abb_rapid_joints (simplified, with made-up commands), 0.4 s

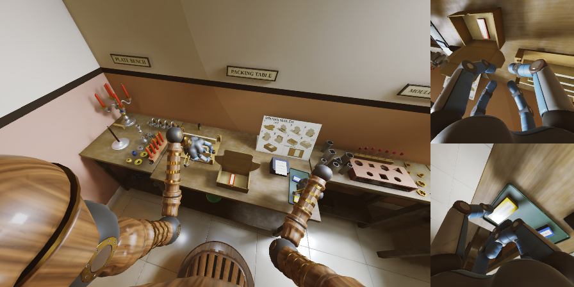R joints -19 13 44 96 -16 -103 -15, 575 -438 846, -3 -12 -99, 97 -23 0, 57, tips 0 -39 179, -25 0 113, 0 37 179, 16 0 147. L joints -1 8 12 119 28 -108 -48, 630 210 1024, 34 -41 -85, -55 65 -53, 44, tips 0 32 179, 32 0 179, 0 -31 179, -32 0 179. Torso joints 513. Base. Camera 112 19 1755, 64 16 -75, 24 -97 0
T_ROB_R: MoveAbsJ [-18.6,12.9,43.5,95.8,-16.2,-103.4,-14.8], v10, fine, tool0;
T_ROB_R: g_MoveTo 57.0;
T_ROB_R: Set_thumb [0.0,-39.3,179.3];
T_ROB_R: Set_index [-25.4,0.0,112.7];
T_ROB_R: Set_middle [0.4,37.3,178.6];
T_ROB_R: Set_ring [16.0,0.2,147.1];
T_ROB_L: MoveAbsJ [-0.7,7.9,12.2,118.8,27.5,-108.0,-48.5], v10, fine, tool0;
T_ROB_L: g_MoveTo 43.8;
T_ROB_L: Set_thumb [0.0,32.0,178.7];
T_ROB_L: Set_index [31.7,-0.2,179.0];
T_ROB_L: Set_middle [0.2,-31.4,179.0];
T_ROB_L: Set_ring [-31.6,-0.1,178.8];
Set_torso [512.6];
Set_base [0.0,0.0,0.0];

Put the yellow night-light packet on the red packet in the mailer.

T_ROB_R: MoveAbsJ [-17.9,12.1,43.3,92.6,-14.9,-99.2,-16.1], v80, fine, tool0;
T_ROB_R: g_MoveTo 52.3;
T_ROB_R: Set_thumb [0.0,-35.0,177.2];
T_ROB_R: Set_index [-25.9,0.0,113.2];
T_ROB_R: Set_middle [0.9,37.4,179.5];
T_ROB_R: Set_ring [20.4,0.2,142.0];
T_ROB_L: g_MoveTo 43.6;
T_ROB_L: Set_thumb [0.0,32.2,178.7];
T_ROB_L: Set_index [31.3,-0.4,178.4];
T_ROB_L: Set_middle [0.2,-31.5,178.9];
T_ROB_L: Set_ring [-31.8,-0.2,178.7];
Set_base [0.1,-0.1,0.0];
